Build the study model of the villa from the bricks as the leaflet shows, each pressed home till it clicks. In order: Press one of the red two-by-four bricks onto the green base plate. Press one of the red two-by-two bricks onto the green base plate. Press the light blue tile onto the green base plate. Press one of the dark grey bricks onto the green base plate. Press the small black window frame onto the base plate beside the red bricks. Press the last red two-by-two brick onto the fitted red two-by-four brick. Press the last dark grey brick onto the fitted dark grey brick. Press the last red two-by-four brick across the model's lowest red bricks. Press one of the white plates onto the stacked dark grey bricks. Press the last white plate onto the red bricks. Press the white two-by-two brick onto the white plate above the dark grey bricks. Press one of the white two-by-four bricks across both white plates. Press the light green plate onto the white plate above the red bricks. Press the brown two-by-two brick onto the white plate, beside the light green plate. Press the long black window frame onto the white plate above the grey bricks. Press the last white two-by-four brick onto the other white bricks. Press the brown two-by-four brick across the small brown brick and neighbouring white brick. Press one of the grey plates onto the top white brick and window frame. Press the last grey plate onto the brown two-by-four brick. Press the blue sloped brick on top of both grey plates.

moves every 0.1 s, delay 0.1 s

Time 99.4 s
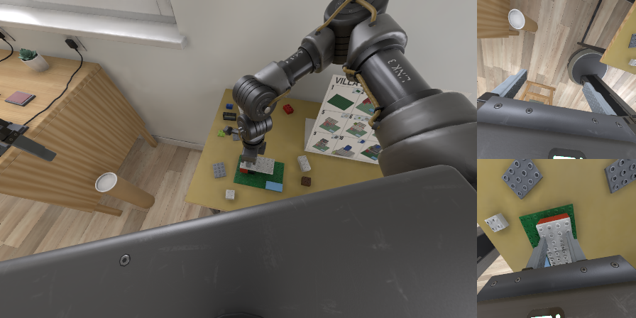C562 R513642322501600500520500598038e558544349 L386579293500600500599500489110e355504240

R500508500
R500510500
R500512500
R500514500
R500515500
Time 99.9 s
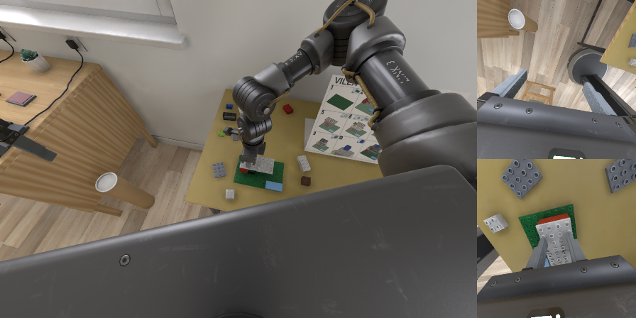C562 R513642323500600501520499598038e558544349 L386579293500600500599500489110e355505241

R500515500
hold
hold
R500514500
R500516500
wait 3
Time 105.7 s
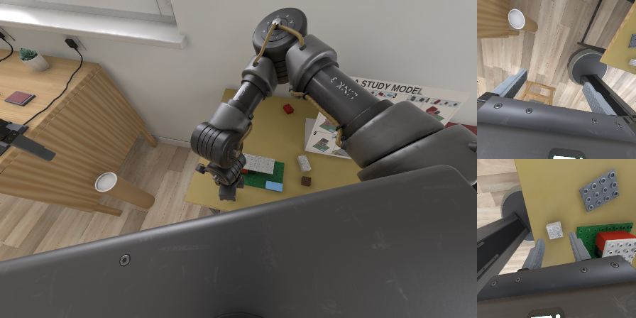C562 R495647293500600500505500600048e523552339 L386579293500600500599500489110e356504240

R499520499
R500514499
R500508499
R500503500
hold
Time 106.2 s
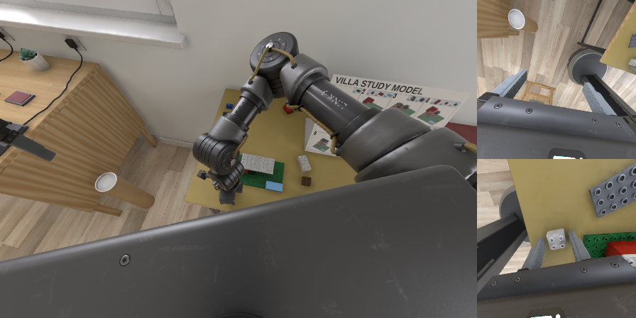C562 R494654292500600499505501600048e523558338 L386579293500600500599500489110e356504240

hold
R500499500500500500468
hold
hold
hold
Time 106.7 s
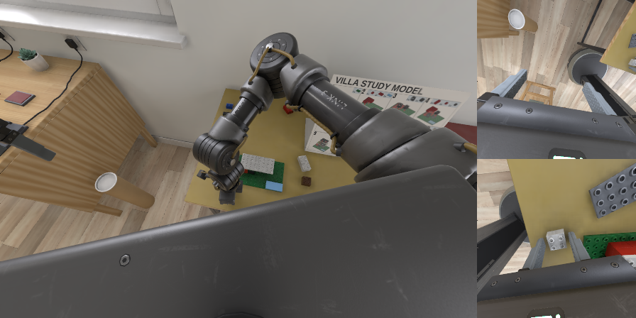C562 R494654292500600499505501600031e523558338 L386579293500600500599500489110e356504240

hold
hold
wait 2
R500489501500503500500
R498477503501508500500
R490470511501515500500
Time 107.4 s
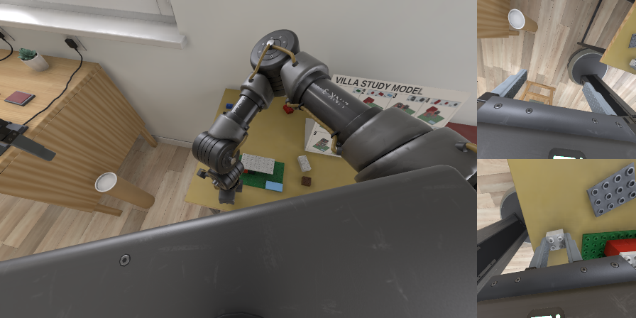C562 R494650293500600500510500600030e523554339 L386579293500600500599500489110e356504240

R481470518500521500500e502470503
R475472526499525500500e505471502
R471475530500527500500
R471477532500527500500
R471478532500527500500
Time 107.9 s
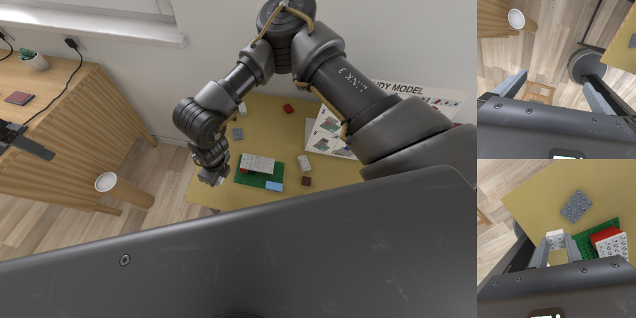C562 R481635305500600500551500586030e524541339 L386579293500600500599500489110e356504240

R473482529500525500500e495485496
R477487524501521500500e493481495
R482492518501515501500e492485494
R488495513500510501500
R494497507500505500500
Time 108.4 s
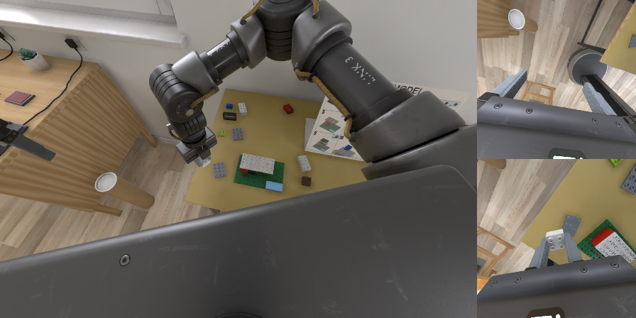C562 R470629317500600500576500565030e522534337 L386579293500600500599500489110e356504240

R498499503500502500500
R500500500
hold
hold
B500500497
B499500489
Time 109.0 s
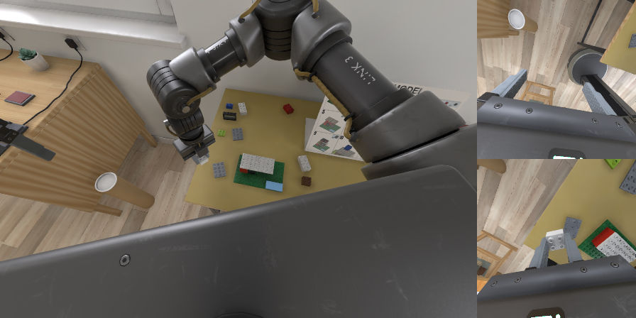C562 R470629317500600500578500563030e522534337 L386579293500600500599500489110e356504240

B498500476
B498500462
R502500501 L502499501 B497500450
B496500441
R502500500 L502500501 B496500434
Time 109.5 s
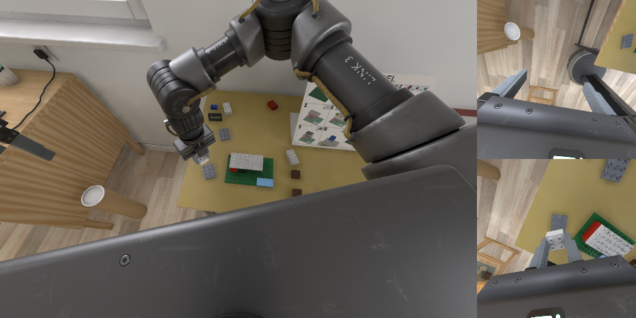C562 R470629317500600500578500563030e522534337 L386579293500600500599500489110e356504240

B496500428
L501500501 B495500424
B495500423
L501499500 B495500424
B495500426
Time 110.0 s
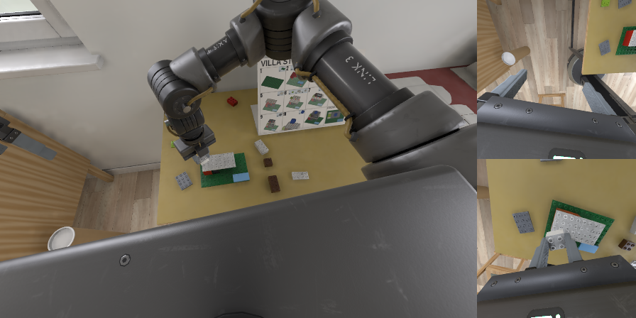C562 R470629317500600500578500563030e522534337 L386579293500600500599500489110e356504240

B496500433
B496500441
B497500449
B498500462
L499500499 B498500474
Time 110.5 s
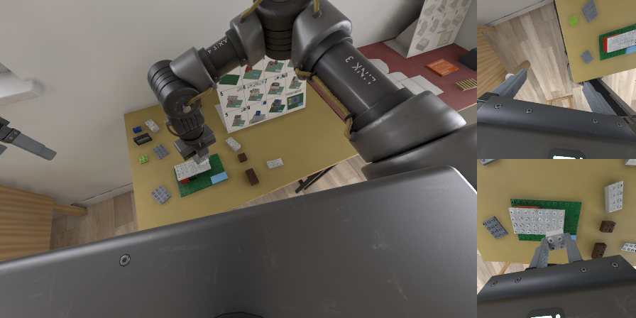C562 R470629317500600500578501563030e522534337 L386579293500600500599500489110e356504240

R499500500 B499500487
R498500499 L499500497
L499500498
hold
hold
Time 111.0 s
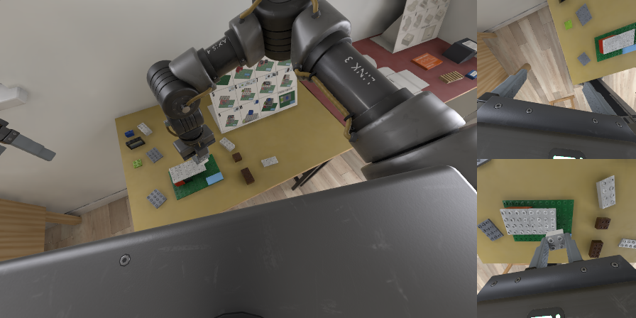C562 R470629317500600500578500563030e522534337 L386579293500600500599500489110e356504240

hold
R494503505500504500500
R487507510500509500500
R484512513500512500500
R485515512501513500500
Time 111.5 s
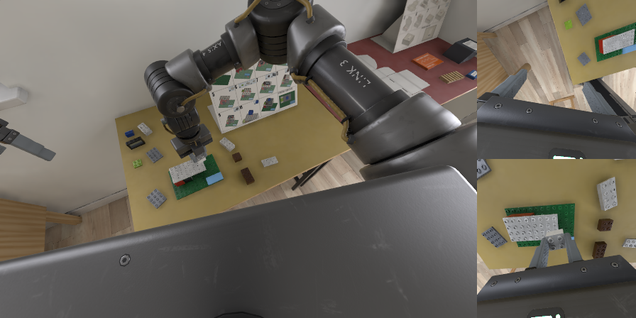C562 R465632321500600499584500555030e519537336 L386579293500600500599500489110e356504240

R490514509501510500500
R495511504500507500500
R499506501
hold
R500500500
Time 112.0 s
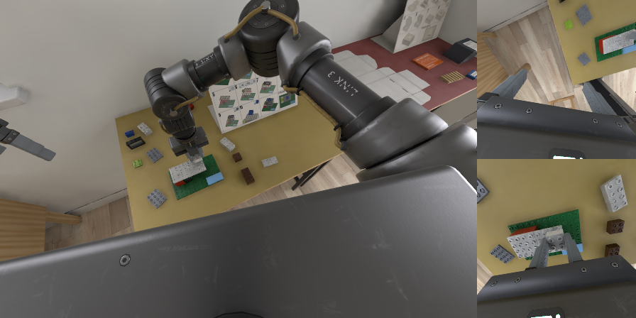C562 R463637323500600500589500545030e516541335 L386579293500600500599500489110e356504240

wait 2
R500503499501501500500
R499506499
R499507499
R500506500
R501505500
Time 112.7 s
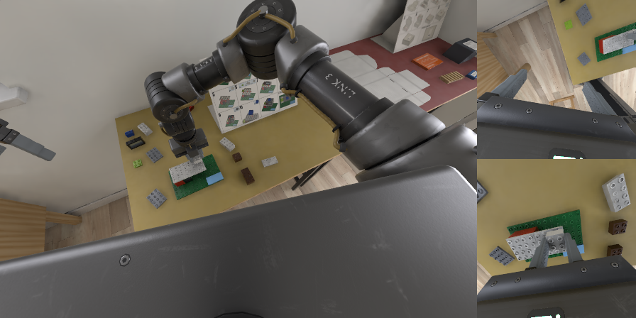C562 R462639323500600501590500544030e515543335 L386579293500600500599500489110e356504240

R501504500
hold
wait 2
R500500499
R500501498
R500501499500499500500
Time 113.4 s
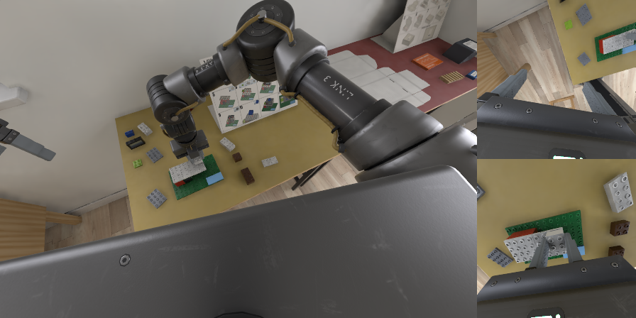C562 R462640323500600501590500544030e515544334 L386579293500600500599500489110e356504240

R500501501
R500501501
R500502500
R500504500
R500506500
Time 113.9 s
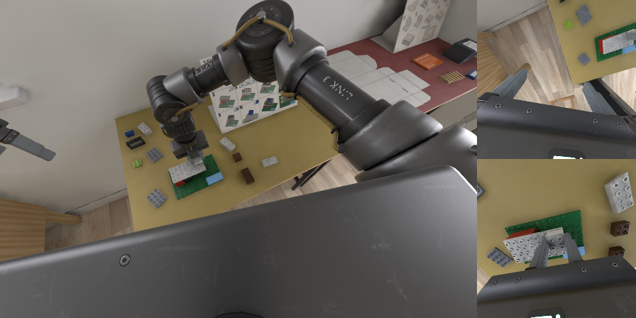C562 R462641323500600501589499545030e515544334 L386579293500600500599500489110e355504240

R500507500
R500508500
hold
R500507500
hold
hold
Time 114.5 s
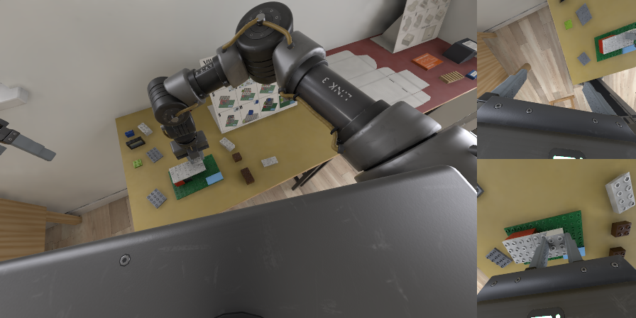C562 R462641323500600500589500545030e515545335 L386579293500600500599500489110e355504241

R500504500
R500501500500500500511
hold
R500500500
hold
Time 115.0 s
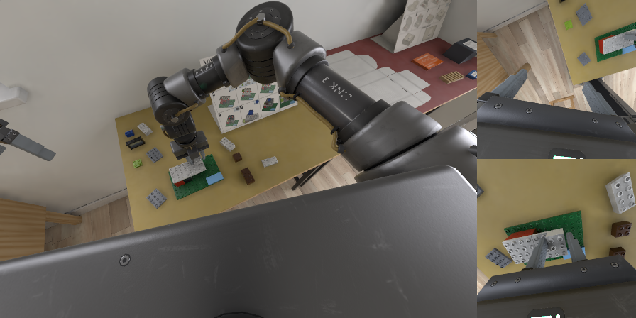C562 R462641323500600500589500545041e515545334 L386579293500600500599500489110e356504240

R501499499
hold
hold
hold
R500486500 L502508512500509500460
R503472501499500501500 L503516524500518500460
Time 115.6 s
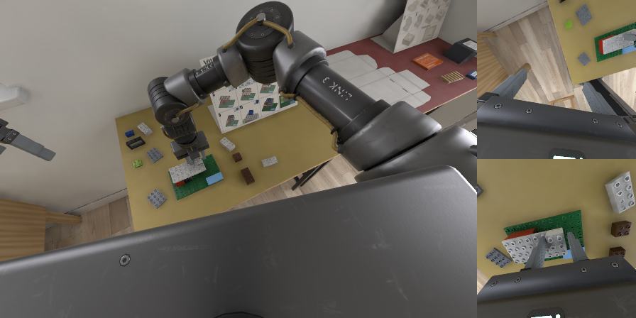C562 R462641322500600500589500545041e516544335 L386579293500600500599500488110e356504242

R516464504 L504524536500526500460
R531466506 L506529543500531500500
R543469507 L507532546501534500500e514505544
R550474508e546473514 L506532545502534500500
R553476508e549466510 L505532544502534500460
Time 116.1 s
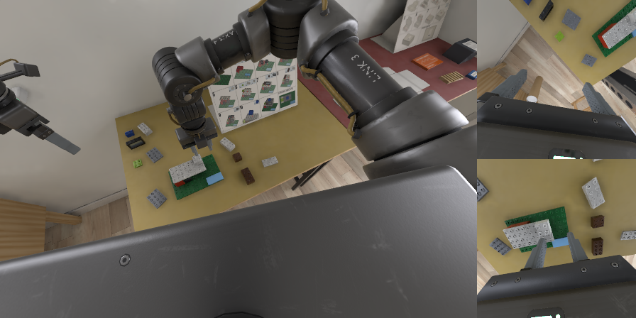C562 R475624325499600500589501545041e533531341 L388593313501600499581499441099e362506263

R555477507e551467506 L505534543501535500460e515522543
R555477507 L505535543501535500470e515527542
R555478508 L505536543501535500500e515530539
R554478508 L506536544502534500500e518530538
R555477507 L506536543502534500500e521531537
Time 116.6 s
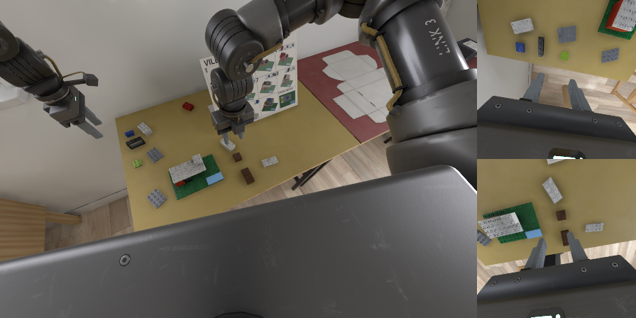C562 R503612329499600500589501545041e561517344 L390611335501600499531499405048e370519284

R554477506 L505535541501534501500e524530535
R554476505 L505536541501535501500e527533534
R555476505 L505537542501535500500e531537534
R554477505 L505537541501534500500e533538531
R554478505e555481472 L505535536501531500500e535536527
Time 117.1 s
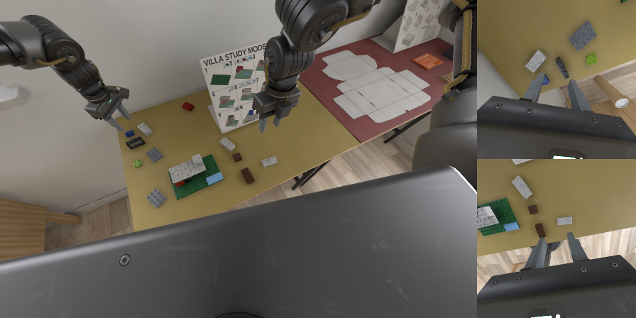C562 R531600333499600500589501545041e592509337 L392630356500600499471499404048e385537303

R555478505e554482467 L504534530501528500500e535534523
R555478504e553489465 L502527520501522500500e527528515
R555479504e550491462 L501520511501515501500e516522508
R555479504e546494461 L500510505501508501500
R554480505e542499463
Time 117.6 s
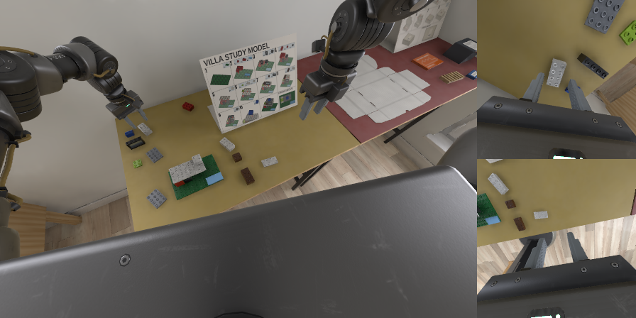C562 R559589336499600500589501545041e619503318 L394643367500600499437499423048e397550310

R552481505e535499464
R547484504e528500468 L500500500
R536488503
R525492503
R513495502
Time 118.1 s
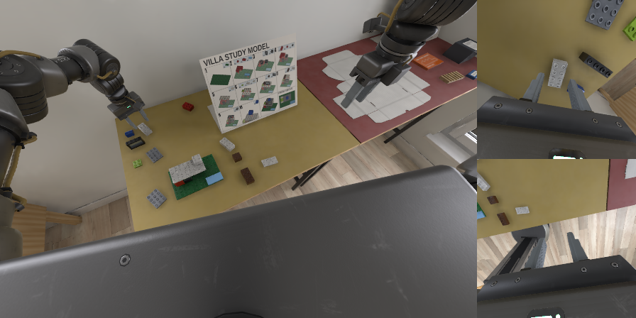C562 R581581338498600500589502545041e633505304 L393644368500600500436500424048e397550310

R504498501
hold
hold
hold
L499509500
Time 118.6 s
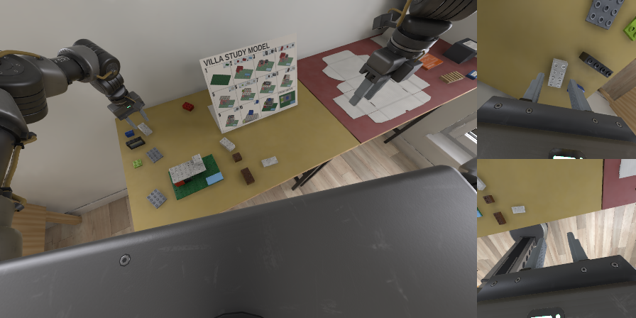C562 R584580338499600500589501545041e634505304 L393644368500600500436500423048e397550310

L497519500500501499500
L497523499
L498519500
L499513500
L500507500
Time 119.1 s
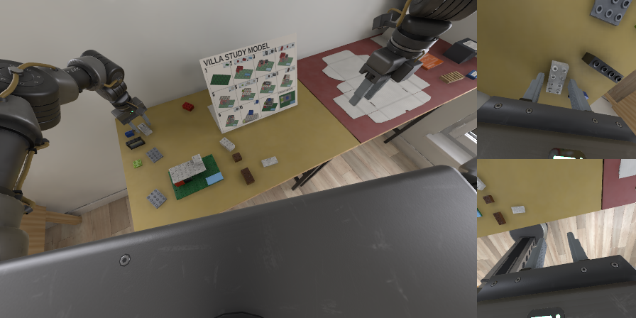C562 R584580338499600500589501545041e634505304 L393652368501600499435500424048e400557311

L501503500
hold
hold
R500500500 L500500500500500500468
hold
hold
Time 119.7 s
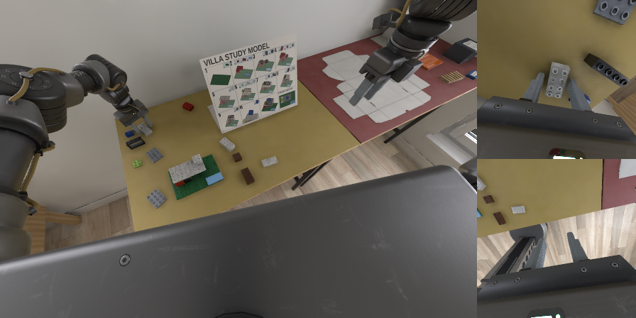C562 R584580338499600500589501545041e634505304 L393654368501600500435500424046e400558311

hold
hold
hold
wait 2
L500485500501500501500
L501470498501498501500
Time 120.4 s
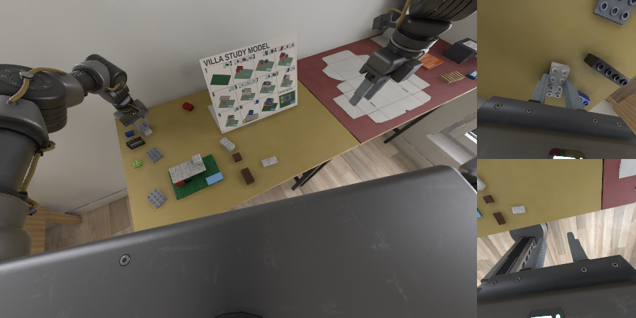C562 R584580338499600499589501545041e634505304 L393652368500600500435500424031e399556311

L509462491500491500500
L520465481499483499500
L531471472500478500500
L537479465500477500500
L542484462500476499500e482486487
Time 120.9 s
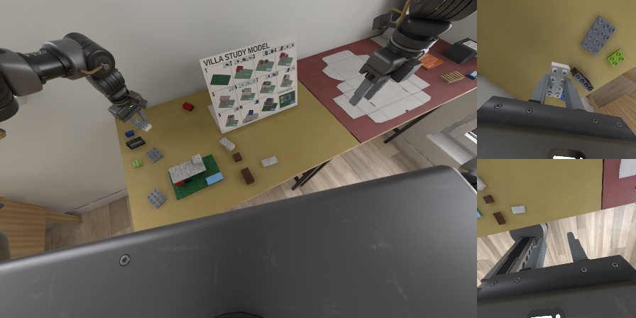C562 R584580338499600499589501545041e634505304 L404636358499600501459501409031e386544304

L543488461499476499500e491486493
L544490462499476499500e499486498
L545491462499477499500e503488501
L546492462499477499500e508489504
L545492462499477499500e514485507
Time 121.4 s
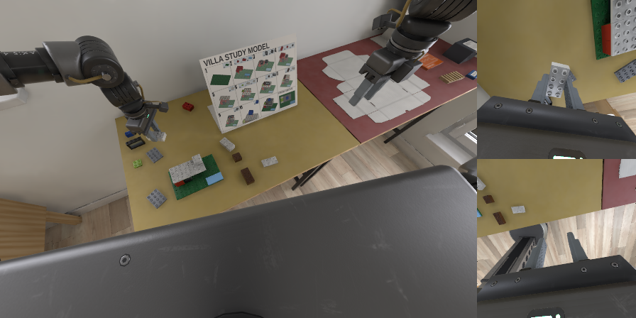C562 R584581338499600499589501545041e634505304 L427630339500600502500502400031e384537302

L545492461499477499500e517488509
L543494459499477500500e519495511
L539500460498479500500e519502512
L533506465499482499500
L523511475499486499500
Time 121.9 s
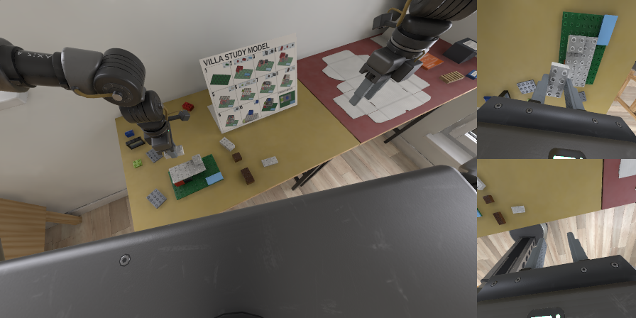C562 R584580338499600500589501545041e634505304 L447629320500600501537501407031e393535308

L512514486499490500500
L505510494
hold
hold
L500500499
hold
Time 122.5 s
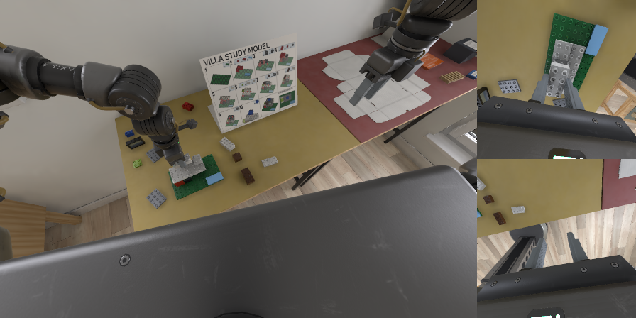C562 R584580338499600500589501545041e634505304 L451632316500600500545500411031e396538309

L500503500
L500509501500500499500
L500513501
L499514500
L500512500
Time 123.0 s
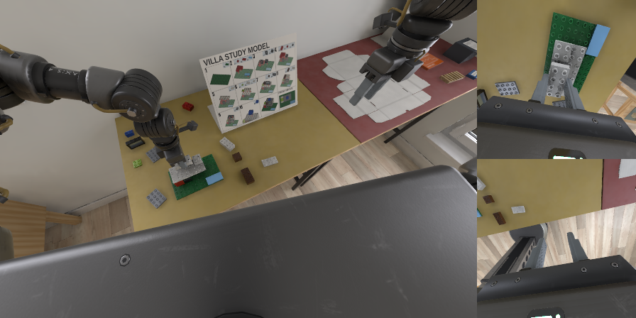C562 R584580338499600500589501545041e634505304 L451636317500600500545500411031e396542310

L500509500
L501505500
L502502501
L502501501
L501502501
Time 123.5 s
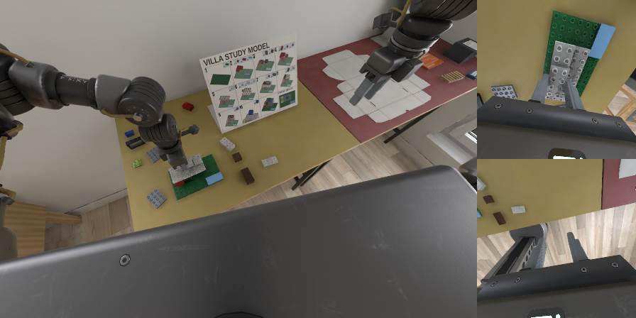C562 R584580338499600500589501545041e634505304 L451639317500600500545500411031e397544310

hold
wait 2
L500501499
L500503499
L500505499
L500507499
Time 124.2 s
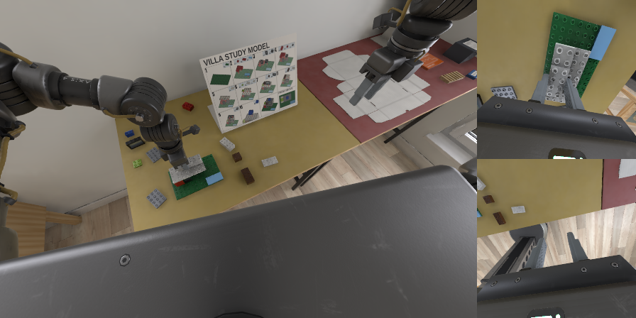C562 R584580338499600500589501545041e634505304 L451640317500600501545501411031e397545310

L500510499
L500513499500500499500
hold
hold
L499509499
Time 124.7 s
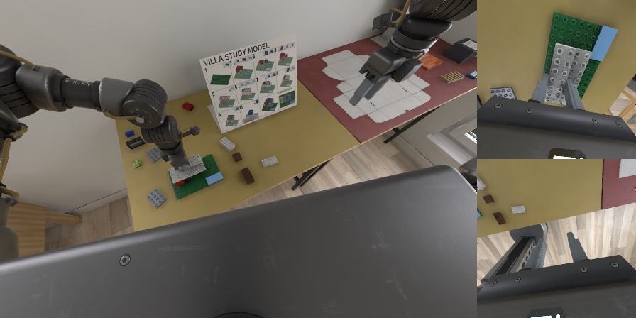C562 R584580338499600500589501545041e634505304 L451641318501600501545501411031e396546310

hold
hold
L499505499
L499501499499500500511
hold
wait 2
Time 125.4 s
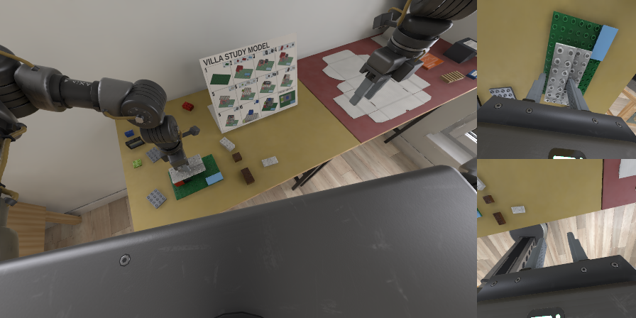C562 R584580338499600500589501545041e634505304 L451641317501600501545500411042e397546310

L501497500
L500488500
L500480500500500501500
L500484500
hold
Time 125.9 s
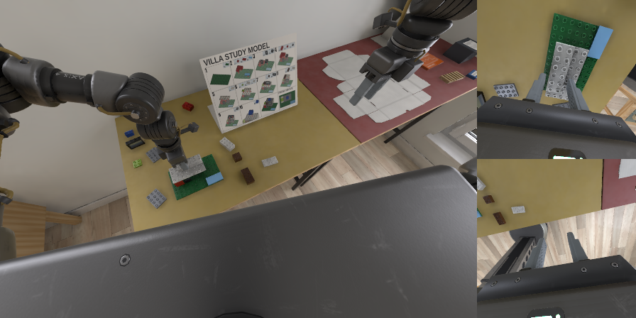C562 R584580338499600500589501545041e634505304 L451636317500600501545501411042e397542310

L500499500
L499500500500500500470
hold
hold
hold
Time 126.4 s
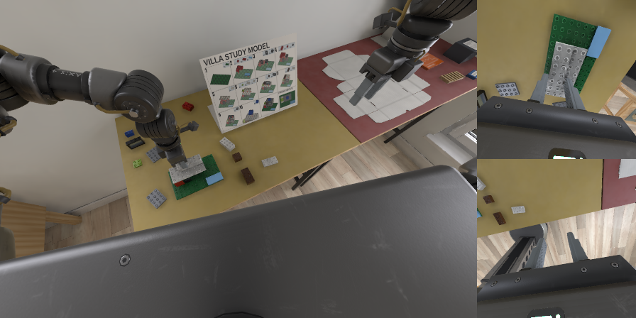C562 R584580338499600500589501545041e634505304 L451635317500600501545501411018e397541310

hold
hold
L500501500
L500503500
L500506500
L500507500
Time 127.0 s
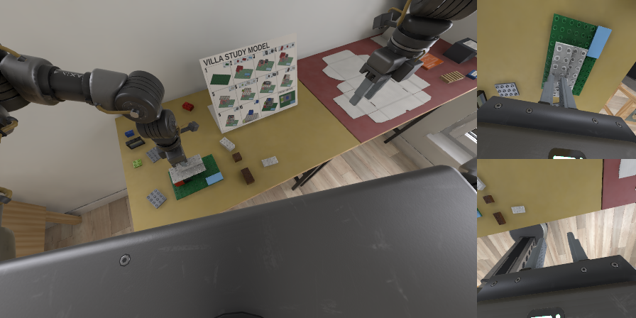C562 R584580338499600500589501545041e634505304 L451637317500600501545501411012e397542310

L500507500
L500507500e502502501
L500508500
L500509500
hold
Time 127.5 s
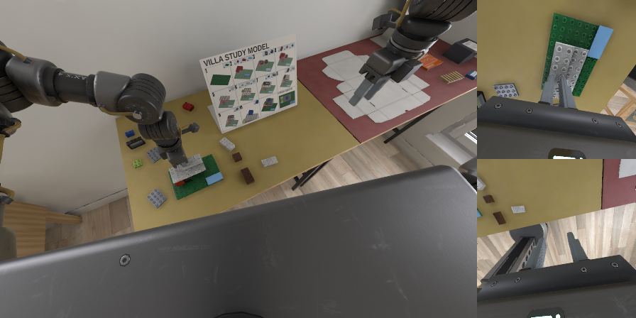C562 R584580338499600500589501545041e634505305 L451637317500600501545501411011e397543311

hold
L500510500
L500512500
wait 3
L500513500
L500514500
L500515500
hold
hold
